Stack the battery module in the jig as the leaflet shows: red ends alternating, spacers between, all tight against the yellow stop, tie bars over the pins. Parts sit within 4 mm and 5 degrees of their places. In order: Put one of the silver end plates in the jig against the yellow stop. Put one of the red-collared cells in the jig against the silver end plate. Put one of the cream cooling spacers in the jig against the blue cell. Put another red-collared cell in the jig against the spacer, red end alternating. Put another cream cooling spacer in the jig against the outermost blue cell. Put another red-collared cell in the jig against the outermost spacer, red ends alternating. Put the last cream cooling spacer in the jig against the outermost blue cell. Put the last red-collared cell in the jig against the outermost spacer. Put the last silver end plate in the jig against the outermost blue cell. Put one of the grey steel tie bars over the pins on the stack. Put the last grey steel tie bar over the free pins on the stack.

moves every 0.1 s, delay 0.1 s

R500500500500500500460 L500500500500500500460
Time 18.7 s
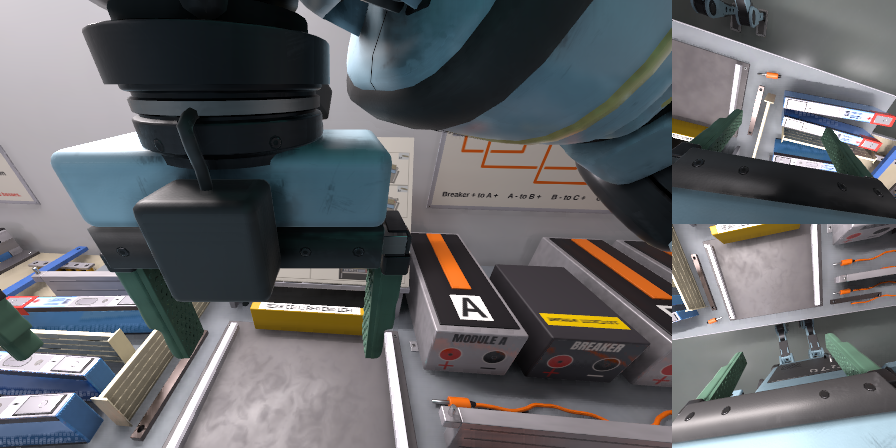C530 R492539274501600499600499501110e562512290 L401564289500600501400500499110e361520224 E500530

R507504501500502500460e510496498 L495503506500502500460
R517510502500506500460e526490494 L487507516500505500460
R529516504500511500460e541488491 L479512527500514500463
R539521505500516500460e548497492 L472516536500525500500
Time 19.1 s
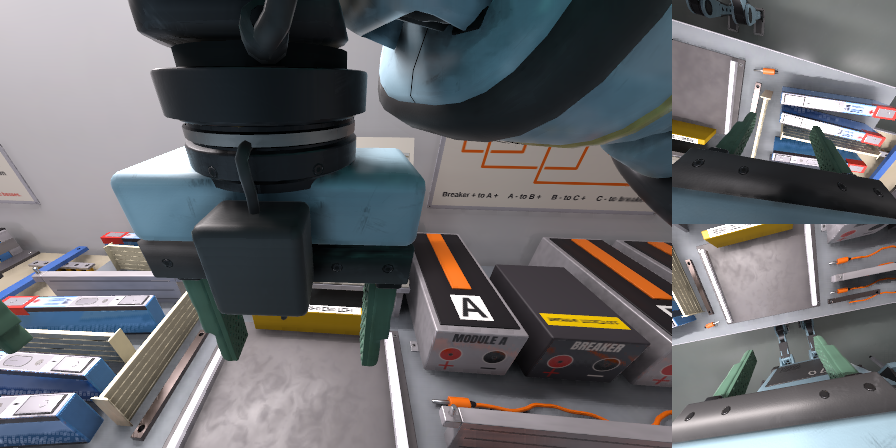C530 R497542275501600499600499494073e567510289 L398566294500600501400500505068e361520226 E500530

R544524506500519501500e551508494 L469517539500533500500
R546526507500520501500e551515494 L469518538500536500500
R546525506500522500500e550515491 L470516537501538500500
R546525505499523500500e548516487 L471516536501538500500
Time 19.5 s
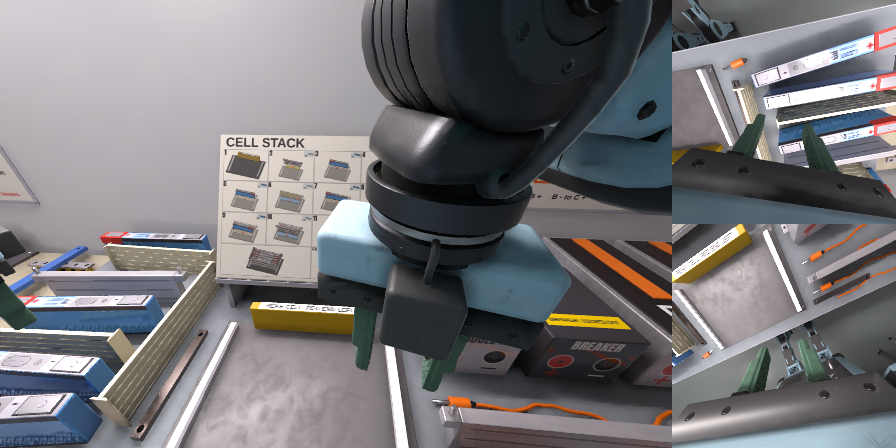C530 R515552277500600500594500467041e588512286 L385573310501600500414501551052e363519234 E500530

R546525506499524500500e548517483 L471516536501538501500
R547526506500524500500 L471516537501538501500
R546526506500524500500 L470517538500537500500
R546526506500525499500 L469520539500537500500
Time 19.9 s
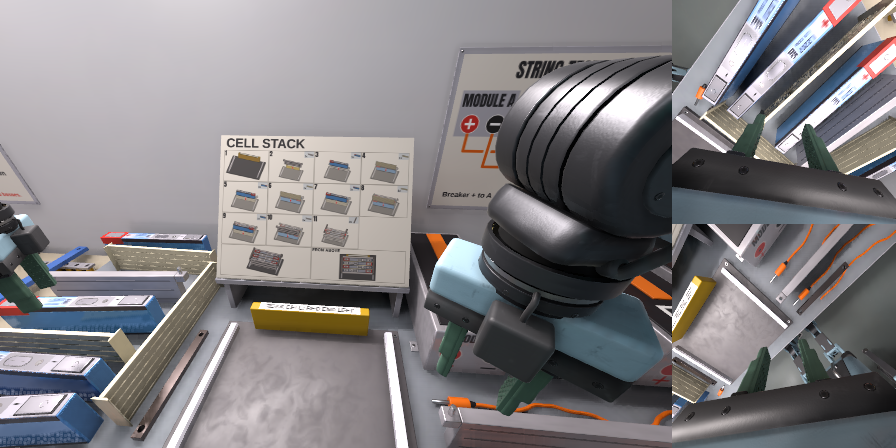C530 R535564280499600500576500435041e609519279 L372580325501600500455501589052e367520247 E500530

R546525506500525499500 L470526538501532500500
R546525506500525500500e539522465 L473533534501523501500
R547526505500525500500e535522462 L481536524501514501500
R547526505500524500500e532523460 L491533512
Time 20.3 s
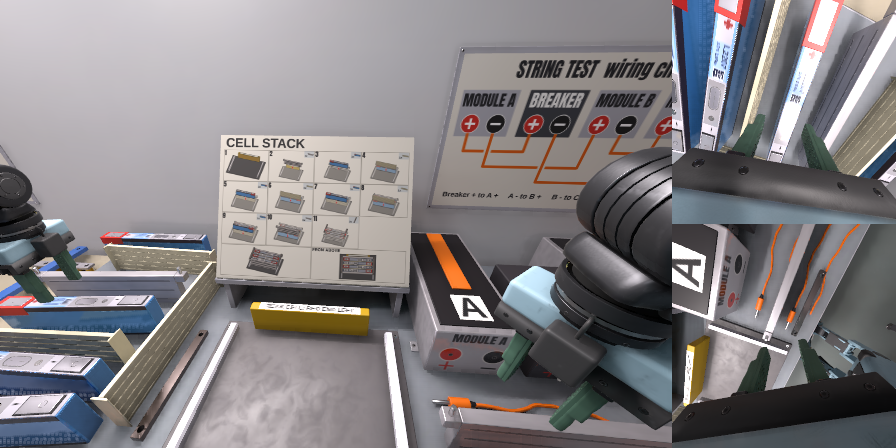C530 R555575282499600499547500412041e628529266 L360592340500600499494501600052e375526264 E500530

R546527505500523499500 L497522504
R545528505500522499500 L499510501
R543529505500520499500
R541531505501519500500
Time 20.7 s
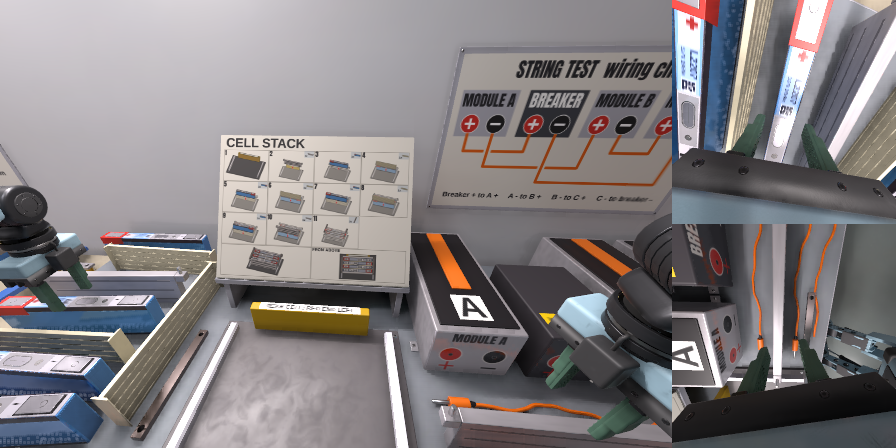C530 R575587285500600499515499401041e640540249 L358600342500600500496500600052e376532268 E500530

R532531504501516500500
R520527503500512499500
R509518502500507499500
hold
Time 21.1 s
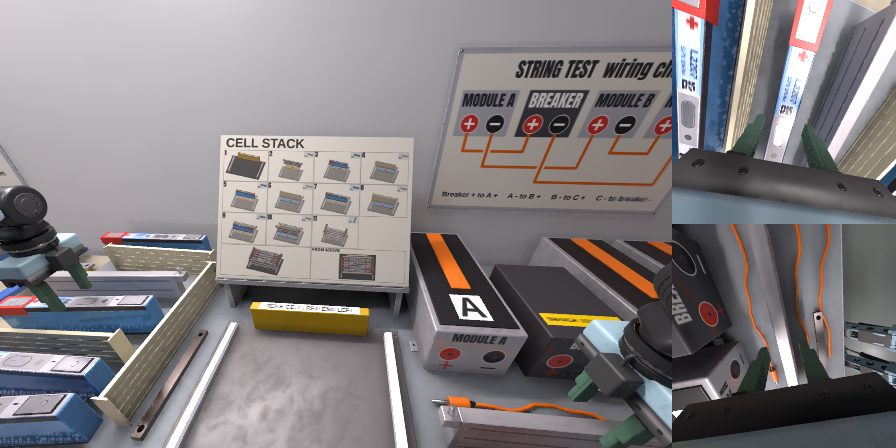C530 R586599286500600499493499400041e645547237 L358600342500600500496500600052e376532268 E500530

R500501500
hold
hold
E500503
E500521
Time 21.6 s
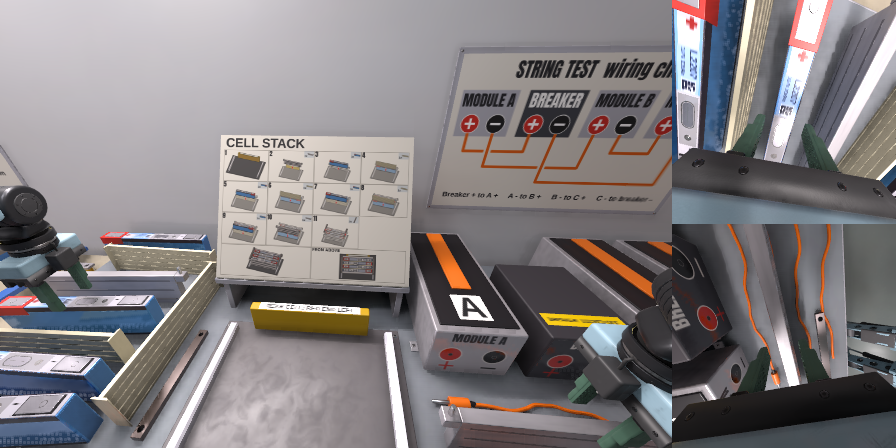C530 R586600286500600500492500400041e645548236 L358600342500600500496500600052e376532268 E500530

E500548
E500570
E500574
E500555
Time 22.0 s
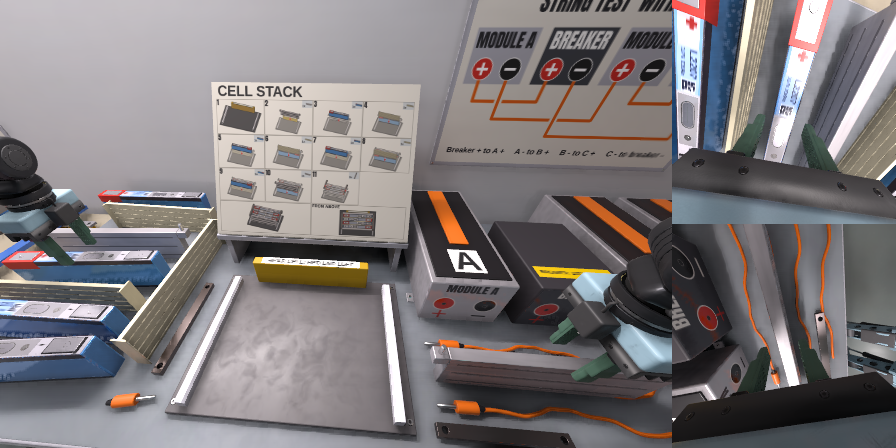C541 R587595288500600500492500400041e645543237 L359596344500600500497500600052e376528270 E500542

hold
hold
hold
hold
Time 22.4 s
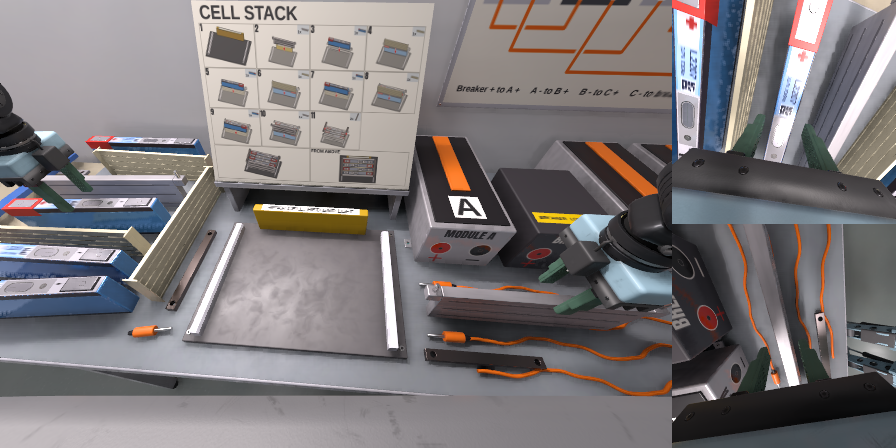C550 R587592289500600500492500400041e645540239 L359593346500600500497500600052e376525272 E500550

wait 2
R500509499
R500517499
R500518499
R500514500
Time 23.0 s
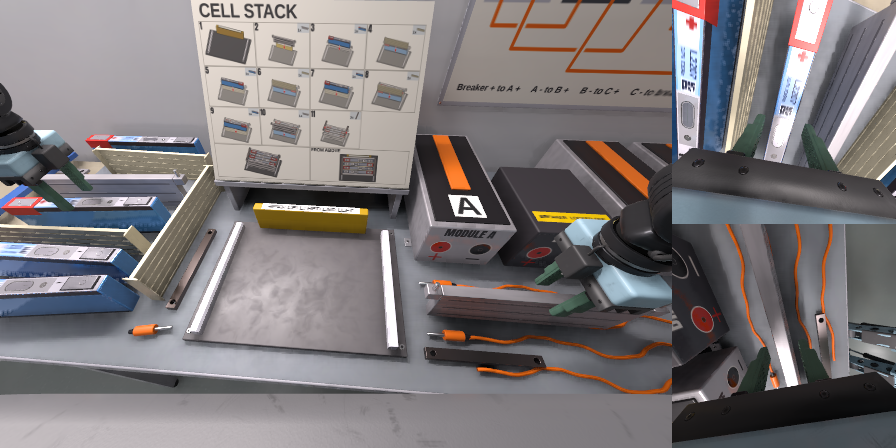C550 R587595289500600500492500400041e645541238 L359593346500600500497500600052e376525272 E500550

R500509500
hold
hold
R501499500500500500460
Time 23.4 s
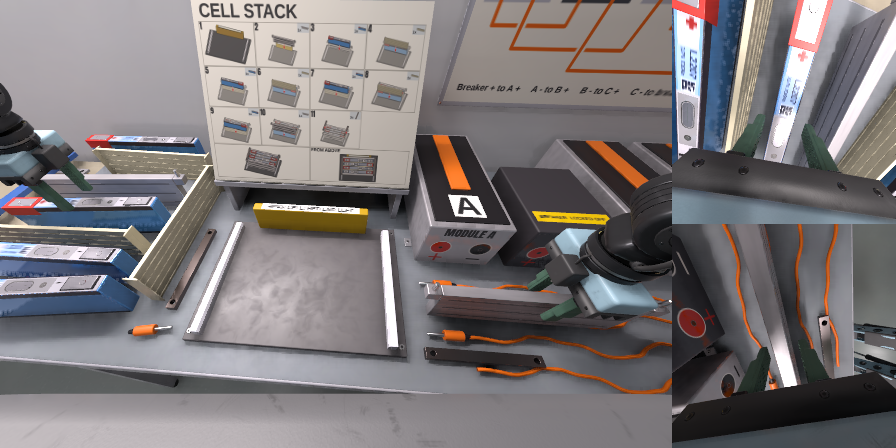C550 R586600289500600500492500400041e645542238 L359593346500600500497500600052e376525272 E500550

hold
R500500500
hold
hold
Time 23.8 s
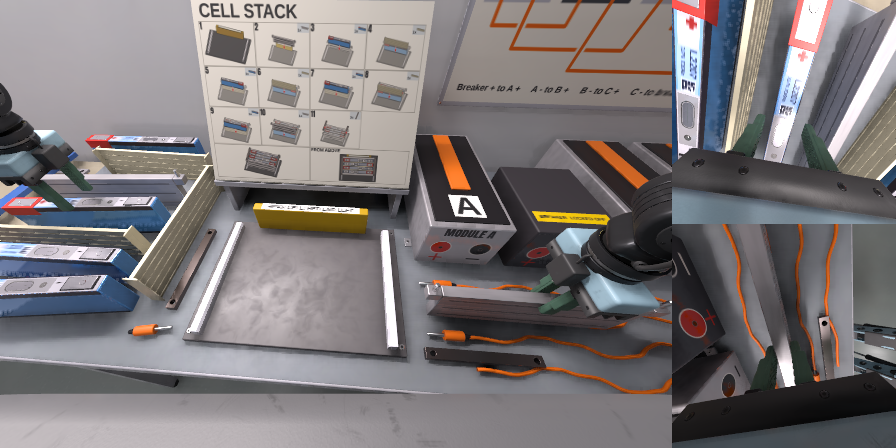C550 R587600289500600500492500400020e645542238 L359593346500600500497500600052e376525272 E500550

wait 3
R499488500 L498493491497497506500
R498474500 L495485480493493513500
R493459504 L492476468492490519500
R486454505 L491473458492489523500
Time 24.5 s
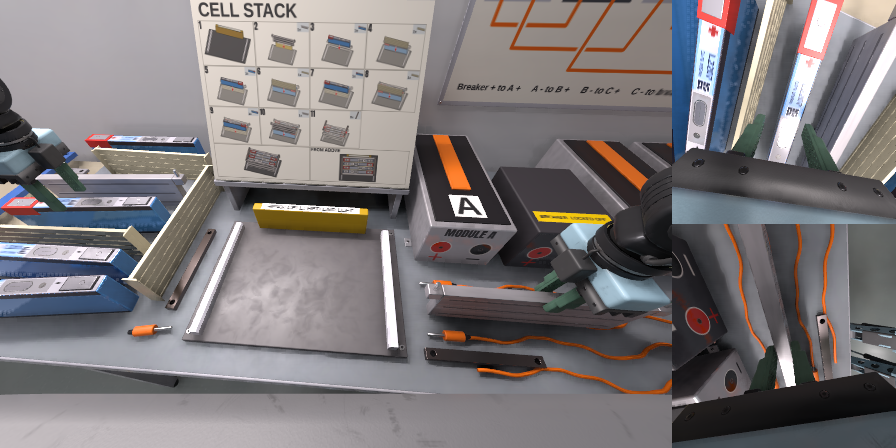C550 R586595289500600500492500400022e645541238 L358589342491599495492504600052e376521269 E500550

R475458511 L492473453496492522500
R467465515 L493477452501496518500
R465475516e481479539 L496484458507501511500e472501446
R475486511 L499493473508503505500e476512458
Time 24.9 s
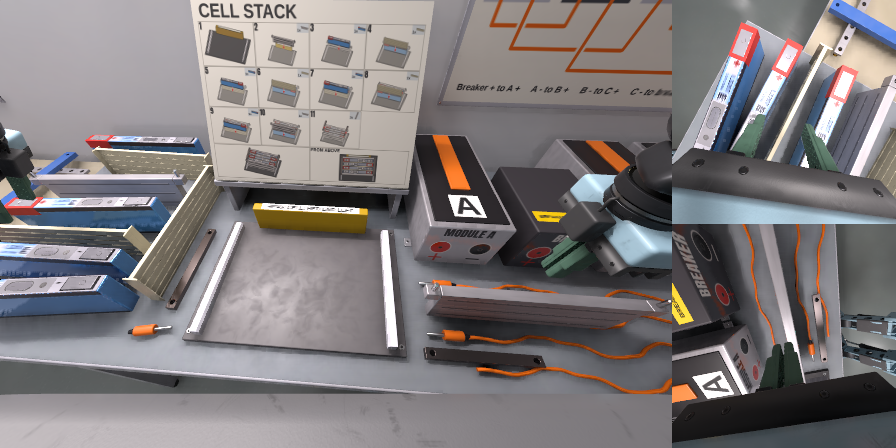C550 R577577293500600500492500400000e640535251 L354578323462592488478504598052e370510255 E500550

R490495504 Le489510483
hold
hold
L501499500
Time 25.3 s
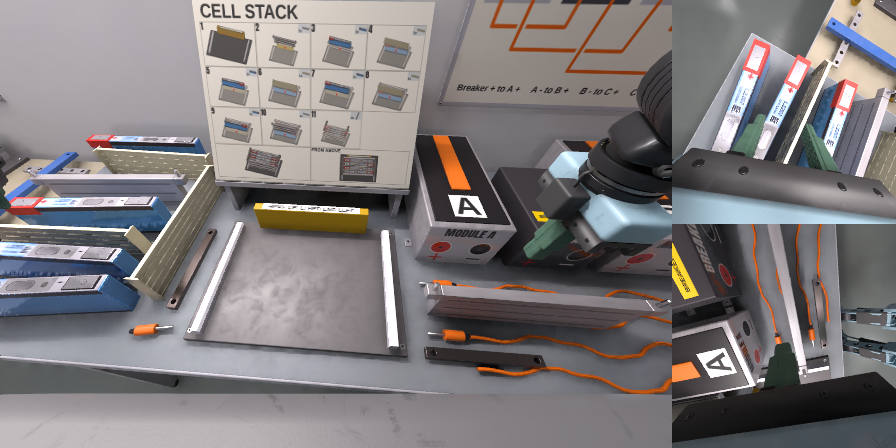C550 R571574296501600500492500400000e637531258 L355577316458591496481496598052e364514244 E500550

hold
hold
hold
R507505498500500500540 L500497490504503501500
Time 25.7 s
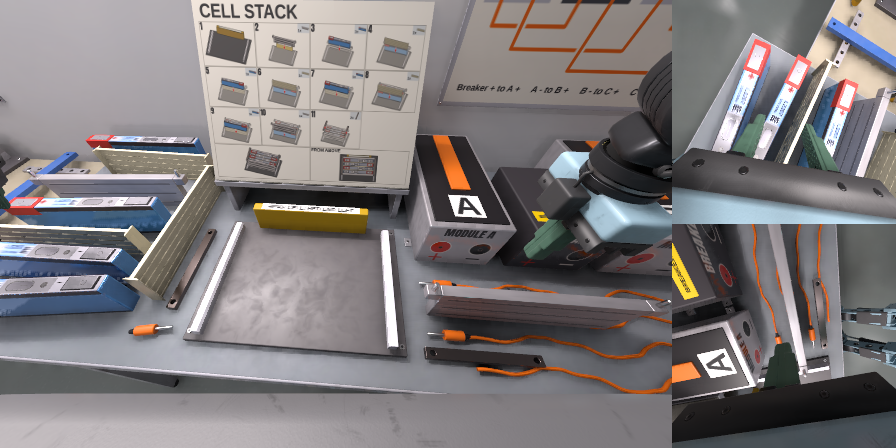C550 R571574296500600500492500400000e637531258 L355577316458591495481496598052e364513244 E500550

R513510495 L501495480508506502500
R514510493 L502497480510507500500
R511509494 L503500487509507498500
R509509497 L503502492507508497500
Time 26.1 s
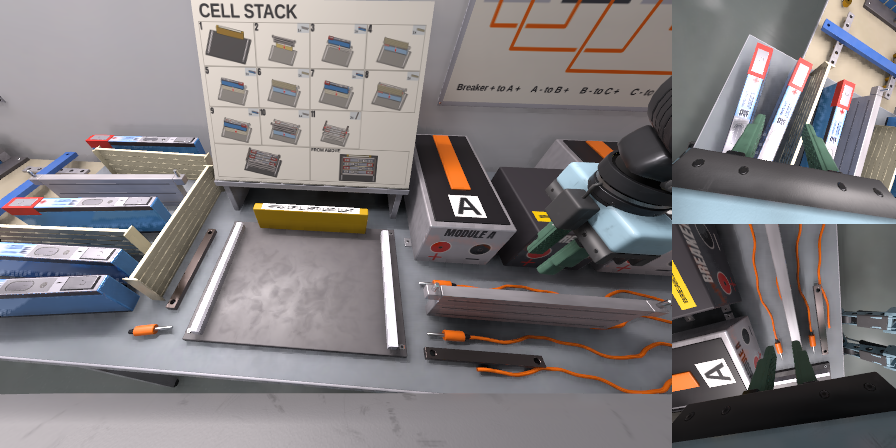C550 R575577294500600500492500400030e639533254 L355575310457590507488486598052e358523232 E500550

R509509498 L504502494507509497500
R510508496 L505501494507508497500e501579495
R510508496 L504501492507507497500e507563496
R514514495 L506504491508512494500e510556486
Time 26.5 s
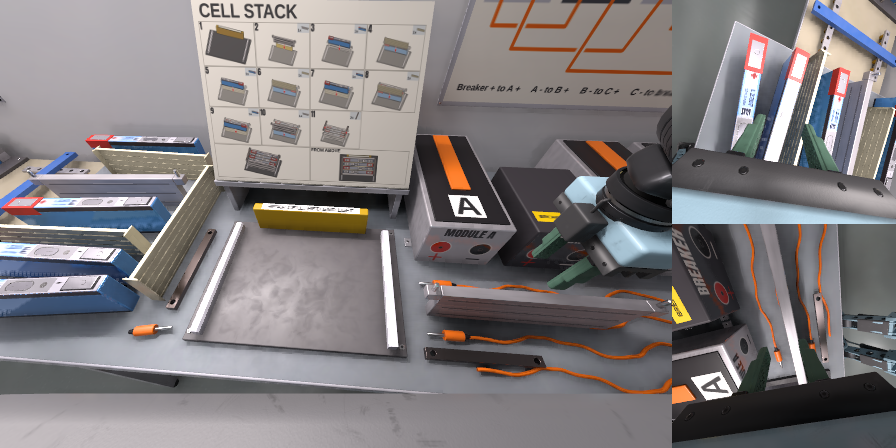C550 R579581293500600500492500400040e642536249 L357576307464590523499475597052e355553226 E500550

R519524493 L510510493511520488500e513551478
R517525493 L511516501504523484500e505517482
R510522495 L512521513491520483500
R503514500 L508518517485512487500
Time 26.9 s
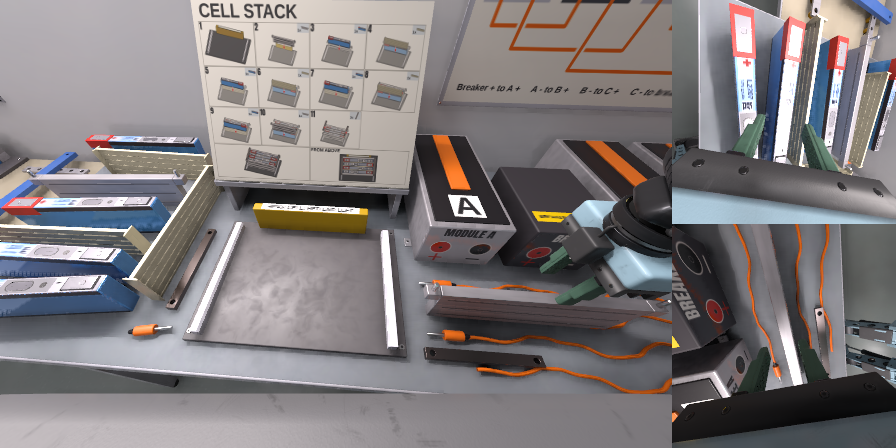C550 R586589290500600500492500400040e644540241 L361580305486591539518464591052e359571219 E500550

R501507502 L502513513486502493500
R500501500 L498510508487497497500
L496509505488495499500e497427514
L495508505488495500500e504426519
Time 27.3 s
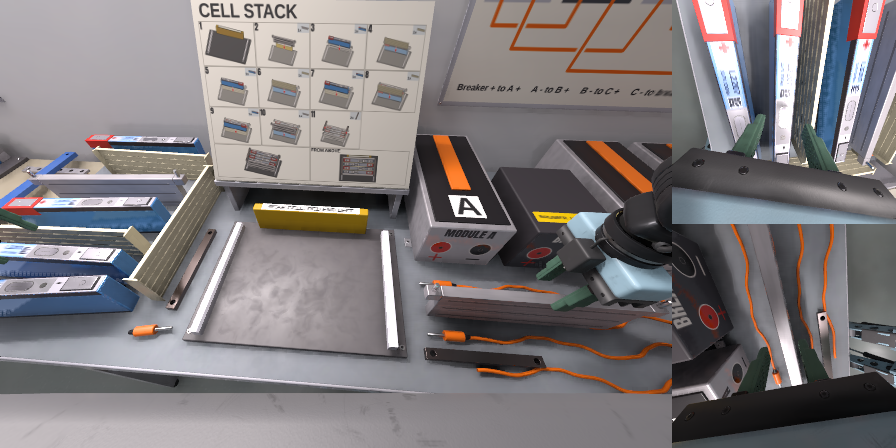C550 R587593290500600500492500400040e645541239 L363586311502598520523480595052e355550225 E500550

L495510506488493500500e510442526
L494515505489489500500e511464527
L494513502493489501500e508482520
L497506500
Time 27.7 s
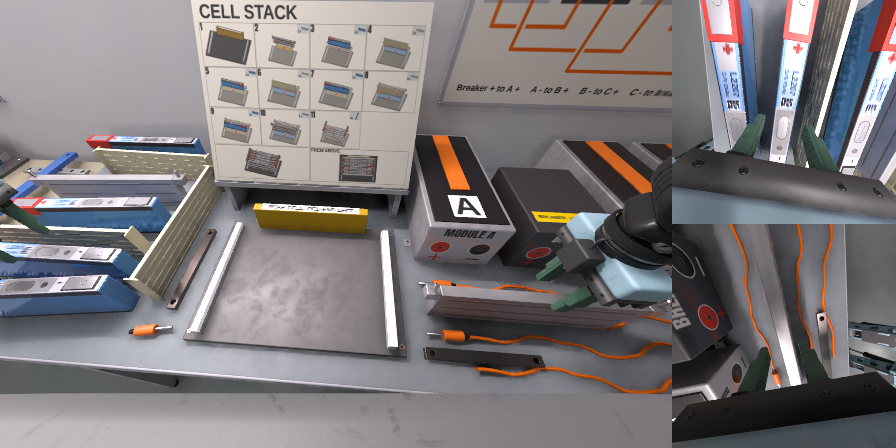C550 R586593290500600500492500400040e645541239 L360591313500600503512497599052e358525235 E500550

hold
L500500500500500500500
hold
hold
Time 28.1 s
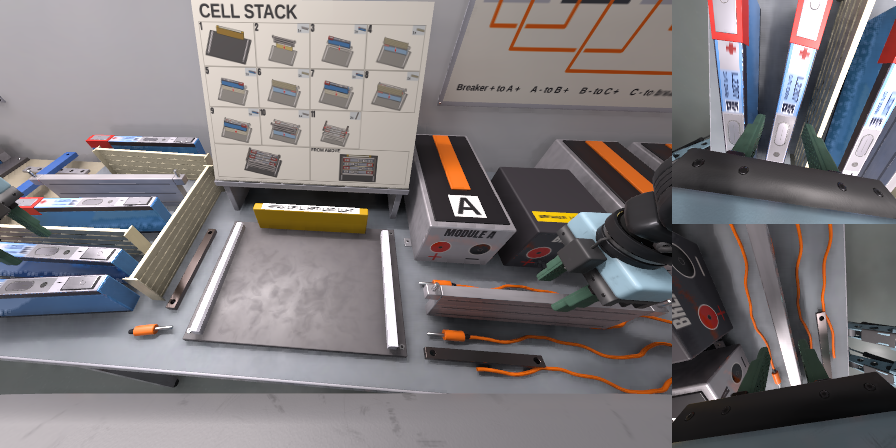C550 R586593290500600500492500400040e645541239 L359593313500600500507500600052e359523237 E500550

hold
hold
R500508498
R500516497
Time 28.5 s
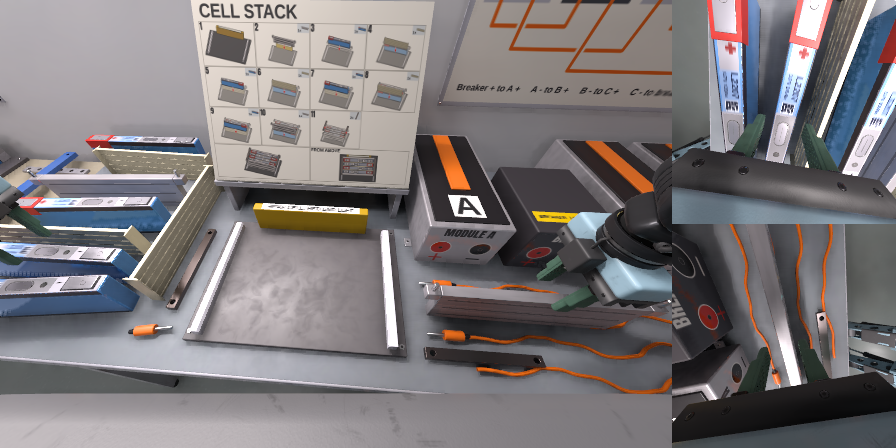C550 R586593290500600500492500400040e645541239 L359593313500600500507500600052e359523237 E500550

R500517498
R500514499
R500509500
hold
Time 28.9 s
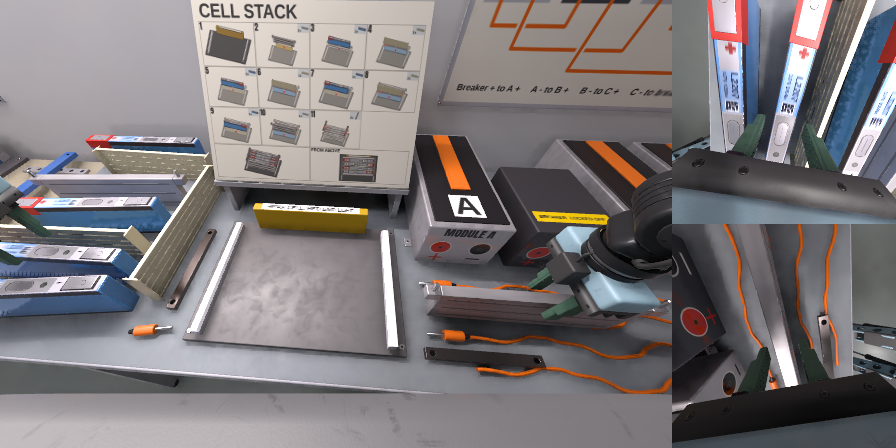C550 R586600289500600500492500400040e645542239 L359593313500600500507500600052e359523237 E500550

R500500500
R500499500500500500460
hold
R500500500
hold
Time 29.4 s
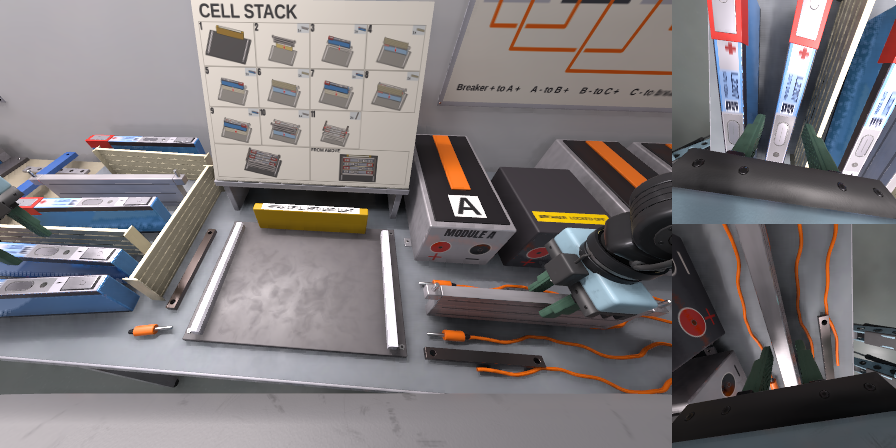C550 R586600289500600500492500400025e645542239 L359593313500600500507500600052e359523237 E500550

hold
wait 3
Le501497501
Le504488503
Le506482504
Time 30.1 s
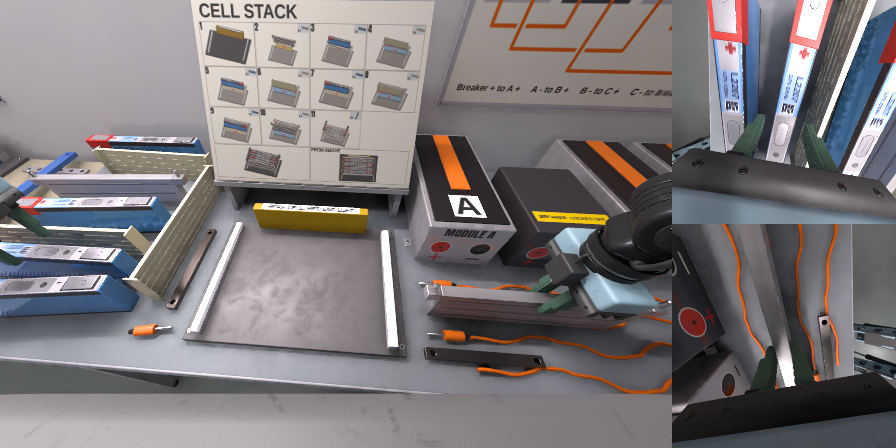C550 R586600289500600500492500400020e645542239 L359593313500600500507500600052e359523237 E500550

Le508479505
Le509480506
hold
Le503494502
